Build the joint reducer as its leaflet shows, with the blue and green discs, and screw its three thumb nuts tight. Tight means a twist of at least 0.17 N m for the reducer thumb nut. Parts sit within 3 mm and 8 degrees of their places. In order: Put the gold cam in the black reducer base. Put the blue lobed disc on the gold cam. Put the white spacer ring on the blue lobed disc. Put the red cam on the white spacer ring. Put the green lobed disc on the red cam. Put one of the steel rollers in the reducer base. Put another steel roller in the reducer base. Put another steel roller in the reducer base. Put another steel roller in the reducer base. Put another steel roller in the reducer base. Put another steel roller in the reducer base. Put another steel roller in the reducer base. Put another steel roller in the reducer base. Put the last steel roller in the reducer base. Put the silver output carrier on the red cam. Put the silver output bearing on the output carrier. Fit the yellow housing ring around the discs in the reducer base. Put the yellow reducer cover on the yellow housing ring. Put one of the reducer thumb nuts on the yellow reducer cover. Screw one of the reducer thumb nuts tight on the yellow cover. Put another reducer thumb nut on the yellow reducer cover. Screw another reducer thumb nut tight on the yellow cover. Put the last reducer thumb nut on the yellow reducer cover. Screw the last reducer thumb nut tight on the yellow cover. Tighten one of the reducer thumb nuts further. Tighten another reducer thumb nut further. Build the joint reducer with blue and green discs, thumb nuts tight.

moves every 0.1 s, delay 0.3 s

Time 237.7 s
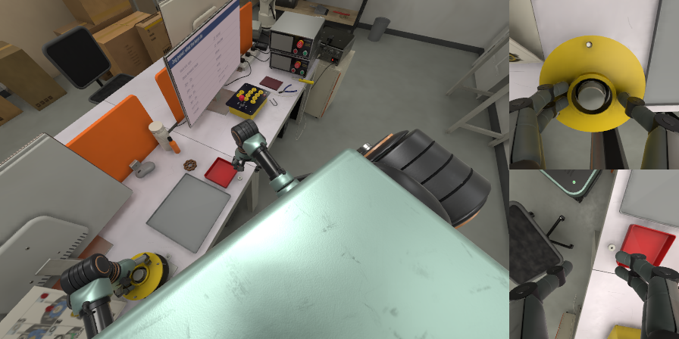C560 R491672350500600500402500520058t500462645i512537646m488537647e539627287 L396687249499600499553501585067t500541645i512458646m488458646e442627185

hold
Li500497500m500497500
Lt500500501i500501500m500501500
L500501497t500492500i500505500m500506500
L500496496t500485499i500511500m500511500
L498488492499498500500t500480497i500514499m500514499
L492478482499492500500t500482497i500515498m500514498
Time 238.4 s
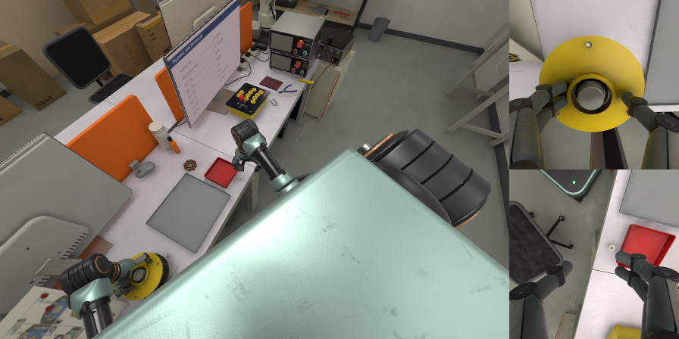C560 R491672349500600500402500520058t500462645i512537646m488537647e539627287 L396687249499600500553501585074t500547646i512455647m488455647e442627185

L484478468499486500500t500481496i500514498m500515498
L475490450499480500500t500478496i500510498m500510498
L466503437498477501500i500505499m500505499
L467507440500476500500t500484497i500510499m500509499
L471507444500476500500t500505503i500497502m500497502
